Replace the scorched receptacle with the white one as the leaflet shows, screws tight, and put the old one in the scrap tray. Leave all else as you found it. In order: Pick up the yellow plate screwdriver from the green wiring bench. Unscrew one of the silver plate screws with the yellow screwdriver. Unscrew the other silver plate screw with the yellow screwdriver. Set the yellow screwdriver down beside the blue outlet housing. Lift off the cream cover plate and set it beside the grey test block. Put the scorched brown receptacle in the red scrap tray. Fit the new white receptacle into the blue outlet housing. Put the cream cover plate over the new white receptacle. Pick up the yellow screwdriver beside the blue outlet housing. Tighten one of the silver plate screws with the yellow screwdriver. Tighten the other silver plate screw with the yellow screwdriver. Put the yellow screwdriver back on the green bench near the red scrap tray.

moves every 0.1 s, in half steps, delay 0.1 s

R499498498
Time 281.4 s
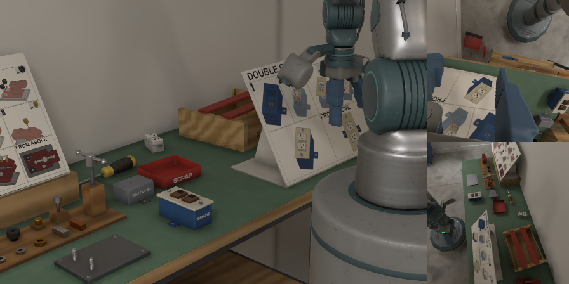C520 R568631644500600500423500436090e573493582

B501497500
B505490500
R501498497 B510480500
B515470500
B519461500
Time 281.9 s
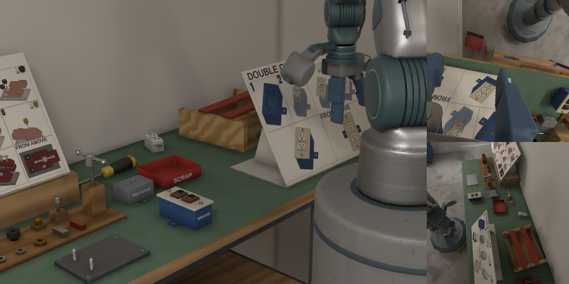C520 R571631649500600500423500436090e575493587

B522454500
B525448501
B527444501
B528441500
B529440500
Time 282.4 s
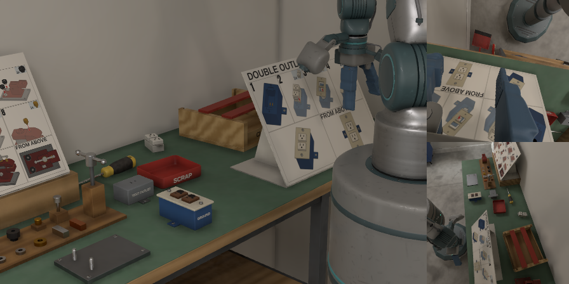C520 R583631677500600500423500436090e587493613

B528441500
B526445500
B524450501
B522456501
B518463500
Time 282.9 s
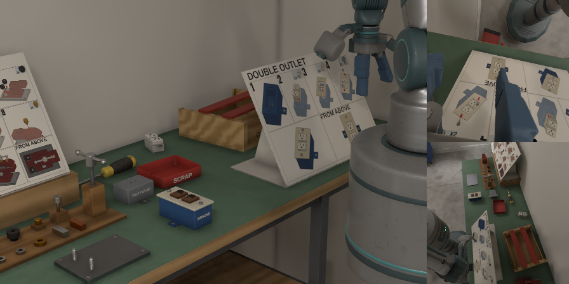C520 R597631708500600500424500436090e601493643

B513472500
B509482500
hold
hold
hold
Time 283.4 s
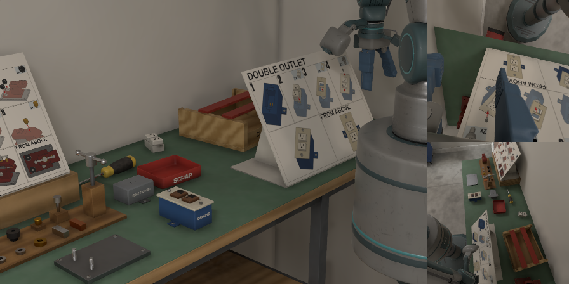C520 R602631719500600500424500436090e607493656

hold
hold
R479476501507492502466
R454450502515484501500
R437428502522480501500
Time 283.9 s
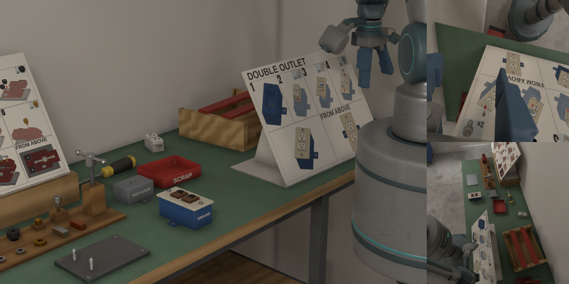C520 R598628719499600503426502433090e606492655

R428420507524476502500
R425416506525472504500
R425418499525472504500
R423422492523472504500
R417432489520472503500
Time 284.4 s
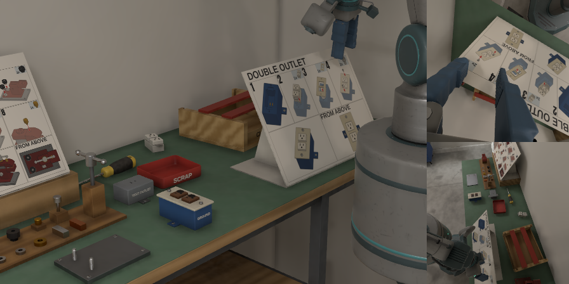C520 R578606720494597525444518419056e602483634

R414444491517470505500
R410456492514470503500
R406466494513470502500
R402476495511468500500
R399486496508466499500
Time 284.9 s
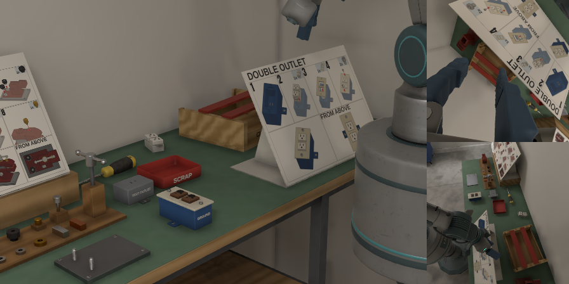C520 R554594717484592536468530410056e601481624

R395498498506466498500
R393510492504466499500
R392520484502468499500
R394526479499468498500
R398534477497468497500
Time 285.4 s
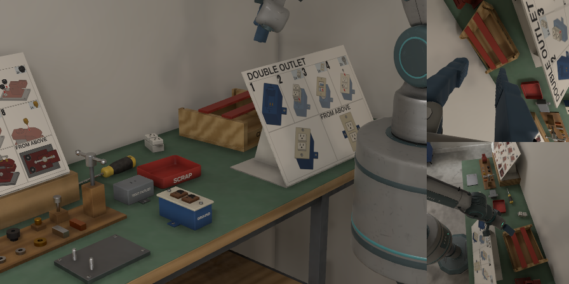C520 R525596715476591534498534406056e591483629

R401540480495470498500
R404546482493472498500
R406550481491472499500
R408554482489472498500
R412558485487474498500
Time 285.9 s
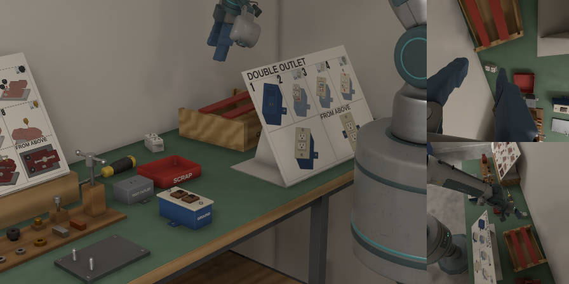C520 R498608709472594521526528407056e574492640

R412562487487474498500
R413566489484474497500
R414570486484474497500
R420574480483474500500
R425576470482474502500
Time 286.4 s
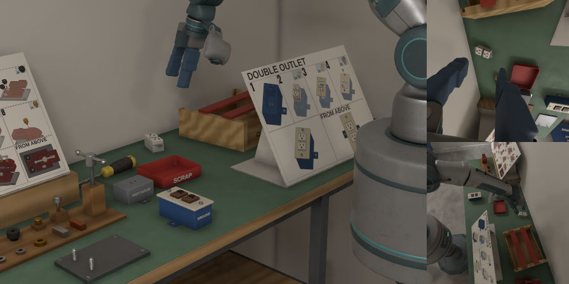C520 R473626705473596500549514414056e555510652

R431576461481474505500
R433578456481474507500
R435578451480472509500
R440578447480474509500
R453574453486480507500
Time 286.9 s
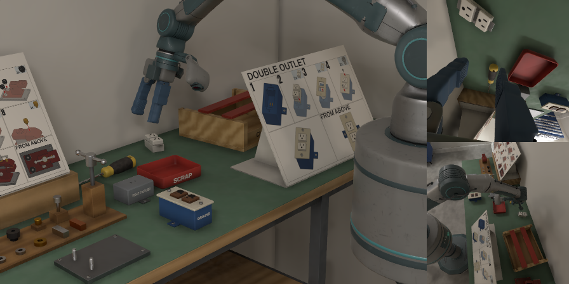C520 R454647693473593476569502428056e539534659

R467564461490486508500
R483542476
R496522489
R501508496
hold
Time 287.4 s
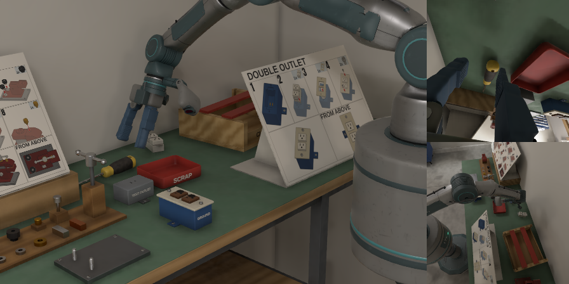C520 R447660686472591468575500434056e532549660

R503500501
hold
hold
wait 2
R504496499
R506494498
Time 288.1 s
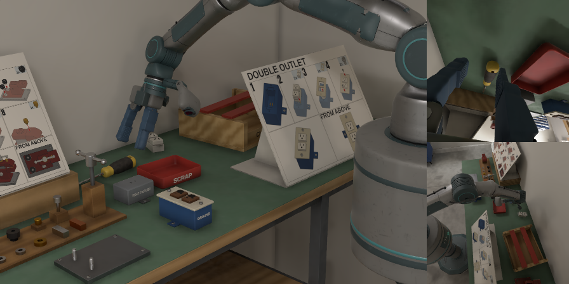C520 R447660686472591468575500434056e531549660

R506494500
hold
hold
hold
R498490482500502500500
R493486469500506500500
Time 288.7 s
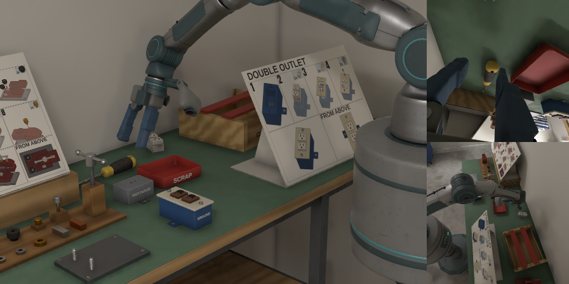C520 R448660686472591468575500434056e532549660

R494492470500506500500
R498502484500504500500
R501504496
R504502499
R504498499
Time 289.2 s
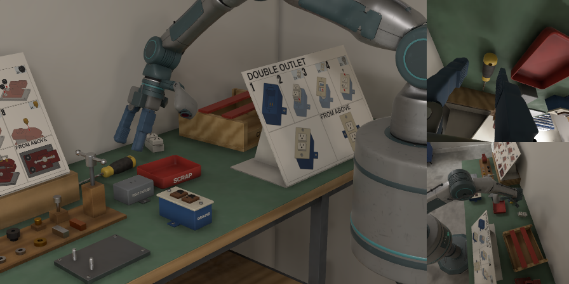C520 R446660681471591470573500431056e531546657

hold
hold
hold
R495510491
R488526483
R482538481
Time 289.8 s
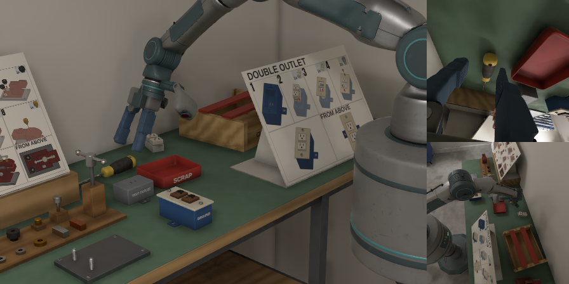C520 R445661680471591469573500431056e530547657

R484538485
R488532490
R490522497
R496510499
hold
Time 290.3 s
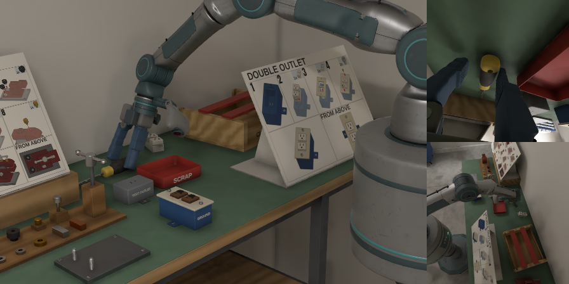C520 R441670677471591469573500431056e526556656

hold
R504498499500500500460
R504498499500500500460
R504498499500500500460
hold
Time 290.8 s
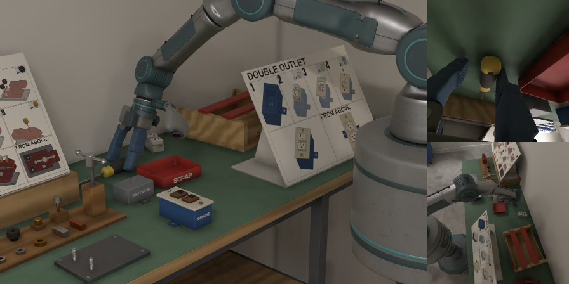C520 R440671677471591469573500431050e526557656

R504496499498500501460
hold
R503496501
hold
hold
hold
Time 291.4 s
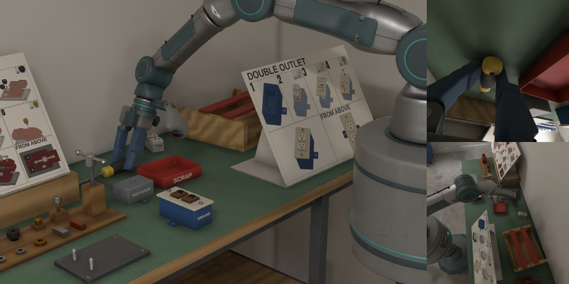C520 R441671677471591469573499431032e526557656

hold
R504470499
R504446501500504500500
R516434503492516495500
R527438503479530489500
R533444497470544483500
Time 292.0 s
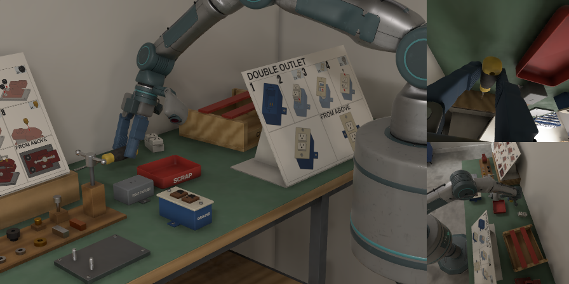C520 R442661677471590468566494425032e528550655

R534450483465552479500
R529450464463554475500
R523450453463554473500
R520450444463554473500
R519450440460554472500
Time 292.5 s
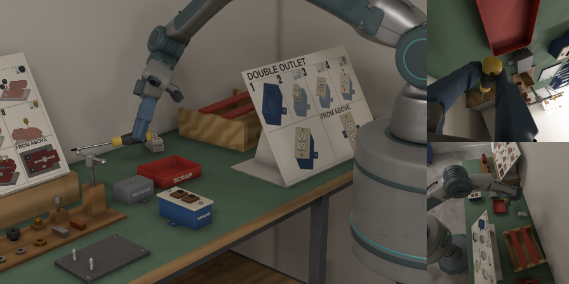C520 R450648669471584454517457411032e533539656

R518448438460552472500
R516448439463552473500
R515448437463552473500
R515450435462552471500
R515450435462552471500
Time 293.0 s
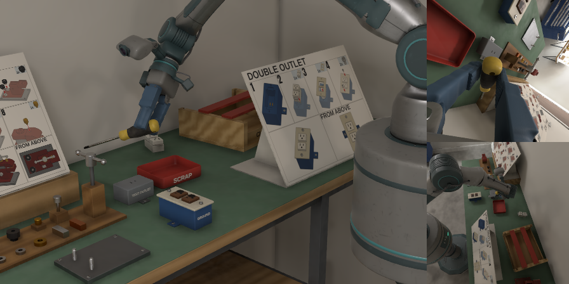C520 R454635652466573441460432438032e538527651

R515448437461552469500
R518448438461548467500
R521450439458546466500
R523452441457544464500
R526452444459544464500
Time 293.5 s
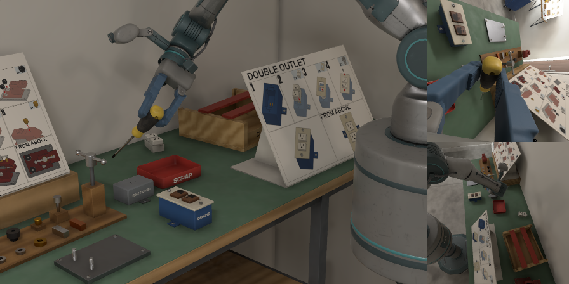C520 R458622635458562434421439493032e543515644

R527452446459542462500
R529452445457540463500
R530454447457540463500
R529458451459538462500
R524474461465530468500
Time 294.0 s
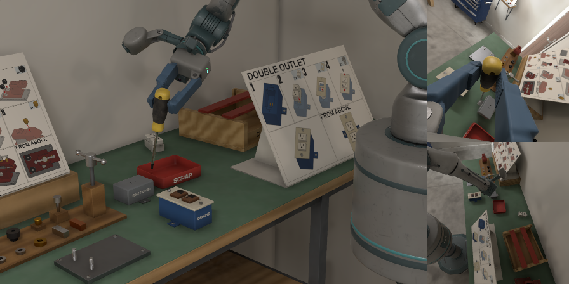C520 R465610620451552430413479545032e551504637

R520492472475522477500
R512506485485512488500
R505510496
R503506501
R504502499
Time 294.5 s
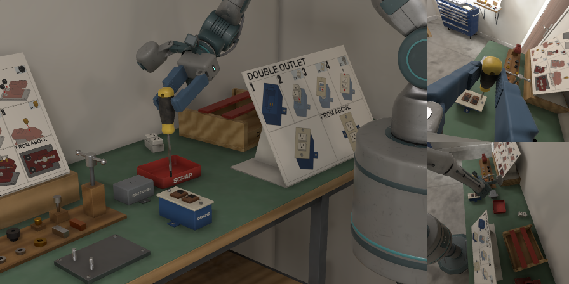C520 R468610615448548429419500559032e552502635

R504500499
R504500499
hold
hold
hold
R500512506
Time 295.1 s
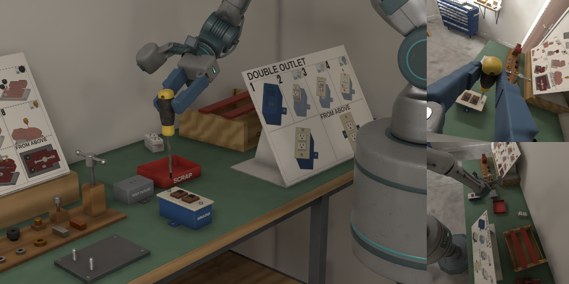C520 R468610615448548429419500559032e552503635

R498526511
R497526510
R501520502
R501514497
R502512495
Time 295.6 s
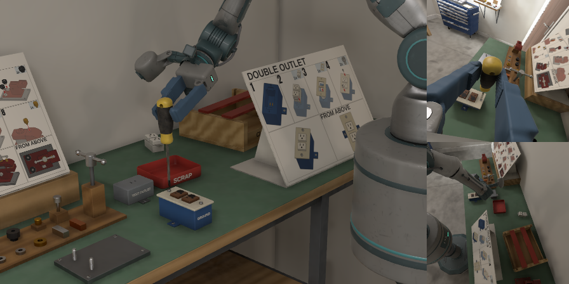C520 R467616617448548429419500559032e548507637

R501506497
hold
hold
hold
R506500498514500491500
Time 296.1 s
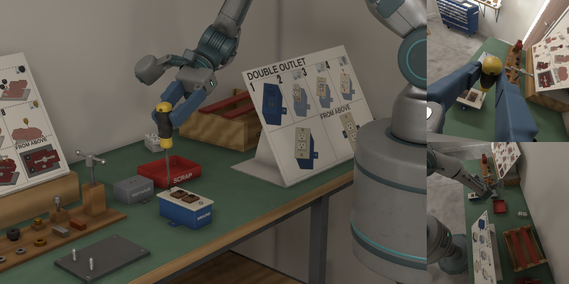C520 R467618617448548429419500559032e547508638

R508504497527500480500
R512506498540500471500
R513508500547500466500
R511508502552502466500
R511508502551502465500
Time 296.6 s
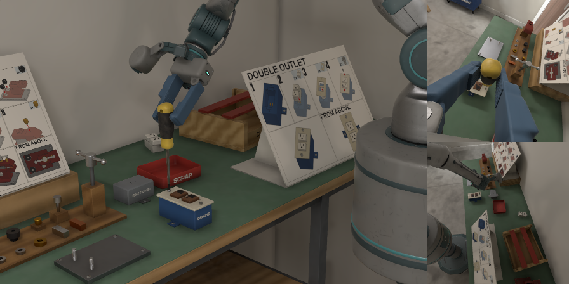C520 R468619616460573445419500559031e552500628

R514508503552502462500
R514508503552500462500
R514508503552500462500
R515508505551502465500
R513506506537502474500
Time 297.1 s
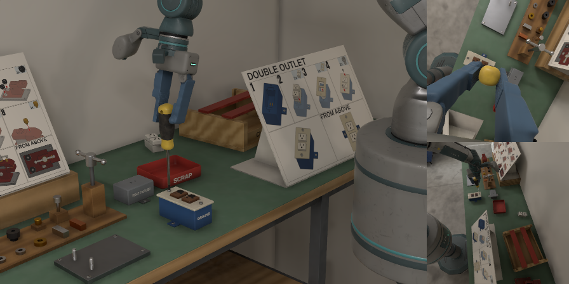C520 R469619616485598484419497559031e552497614

R512506504522500484500
hold
R510506505
hold
hold
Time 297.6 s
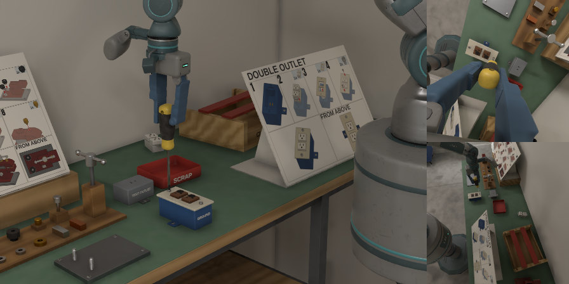C520 R469619616495600501419496559031e550498609

R502504495503456497500
R500502487503412497500
R500502487502394499500
R505502490500394500500
R505502492499394503500
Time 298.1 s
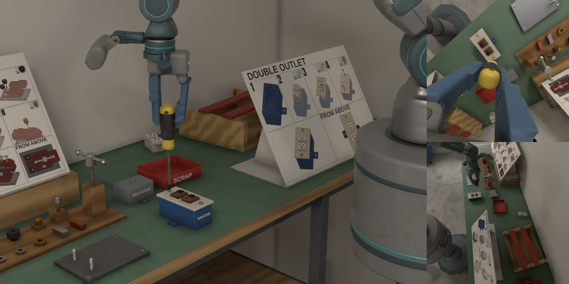C520 R469619614497600499400497500031e549499608

R507502491499394503500
R508502493499394503500
R508502493499394503500
R509502495497394503500
R509502497497394503500
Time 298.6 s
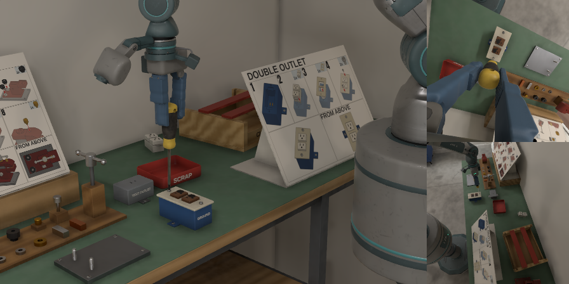C520 R471619612500600497446498416031e548499608

R510502498497394503500
R508502499495402504500
R506502498495440504500
R503502497497478503500
hold
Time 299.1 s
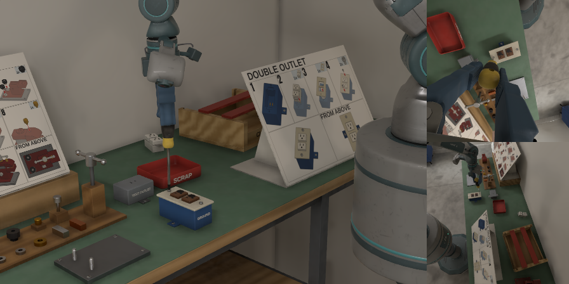C520 R473619613503600498520497402031e548499608

hold
R508502504494450502500
R512502510496400501500
R511502513496384501500
R507502512498382501500
